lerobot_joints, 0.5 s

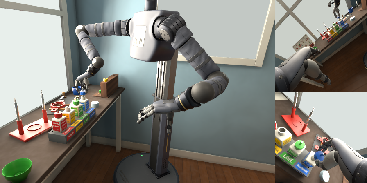R joints 84 38 -132 125 -150 86 -37, 411 -211 965, 1 -1 -100, 82 -58 1, 31, tips 16 23 124, 24 68 125, 6 69 125, -10 43 56, -22 42 51. L joints -36 32 46 109 96 -81 -72, 291 431 1015, 18 -19 -97, -65 72 -26, 96, tips 15 12 123, 21 -106 124, 4 -106 125, -13 -107 122, -28 -104 102. Torso joints 873. Base. Camera 667 908 1362, -49 -81 -33, -86 51 4
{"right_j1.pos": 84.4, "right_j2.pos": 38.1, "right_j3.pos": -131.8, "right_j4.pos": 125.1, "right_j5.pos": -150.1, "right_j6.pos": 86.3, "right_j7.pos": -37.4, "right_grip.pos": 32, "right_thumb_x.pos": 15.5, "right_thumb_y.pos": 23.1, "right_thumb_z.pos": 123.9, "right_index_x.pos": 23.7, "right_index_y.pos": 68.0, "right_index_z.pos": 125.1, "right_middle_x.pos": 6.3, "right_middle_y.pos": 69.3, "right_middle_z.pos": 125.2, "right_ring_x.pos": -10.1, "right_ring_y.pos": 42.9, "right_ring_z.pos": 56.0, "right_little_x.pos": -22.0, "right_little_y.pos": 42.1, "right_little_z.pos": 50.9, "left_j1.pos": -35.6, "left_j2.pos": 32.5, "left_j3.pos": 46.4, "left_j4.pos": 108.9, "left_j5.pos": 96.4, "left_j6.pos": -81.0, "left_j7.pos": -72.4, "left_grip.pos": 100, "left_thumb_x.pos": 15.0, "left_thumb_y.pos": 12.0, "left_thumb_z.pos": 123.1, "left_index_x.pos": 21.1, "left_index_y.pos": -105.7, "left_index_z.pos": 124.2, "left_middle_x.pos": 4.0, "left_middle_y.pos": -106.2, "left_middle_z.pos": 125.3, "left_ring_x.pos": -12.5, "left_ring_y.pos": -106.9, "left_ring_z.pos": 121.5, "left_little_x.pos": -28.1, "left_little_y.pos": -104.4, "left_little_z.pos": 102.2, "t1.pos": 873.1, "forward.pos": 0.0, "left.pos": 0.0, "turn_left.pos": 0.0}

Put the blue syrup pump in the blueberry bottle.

{"right_j1.pos": 82.3, "right_j2.pos": 37.3, "right_j3.pos": -132.2, "right_j4.pos": 122.6, "right_j5.pos": -151.5, "right_j6.pos": 84.9, "right_j7.pos": -36.9, "right_grip.pos": 16, "right_thumb_x.pos": 17.3, "right_thumb_y.pos": 43.6, "right_thumb_z.pos": 118.5, "right_index_x.pos": 21.9, "right_index_y.pos": 57.5, "right_index_z.pos": 122.2, "right_middle_x.pos": 6.0, "right_middle_y.pos": 60.7, "right_middle_z.pos": 122.0, "right_ring_x.pos": -10.2, "right_ring_y.pos": 43.2, "right_ring_z.pos": 55.9, "right_little_x.pos": -21.7, "right_little_y.pos": 42.1, "right_little_z.pos": 50.9, "left_j1.pos": -35.6, "left_j2.pos": 32.5, "left_j3.pos": 46.3, "left_j4.pos": 108.9, "left_j5.pos": 96.3, "left_j6.pos": -81.0, "left_j7.pos": -72.3, "left_grip.pos": 100, "left_thumb_x.pos": 15.0, "left_thumb_y.pos": 12.0, "left_thumb_z.pos": 123.1, "left_index_x.pos": 21.1, "left_index_y.pos": -105.7, "left_index_z.pos": 124.2, "left_middle_x.pos": 4.0, "left_middle_y.pos": -106.2, "left_middle_z.pos": 125.3, "left_ring_x.pos": -12.6, "left_ring_y.pos": -106.9, "left_ring_z.pos": 121.5, "left_little_x.pos": -28.2, "left_little_y.pos": -104.4, "left_little_z.pos": 102.2, "t1.pos": 873.1, "forward.pos": 0.0, "left.pos": 0.0, "turn_left.pos": 0.0}
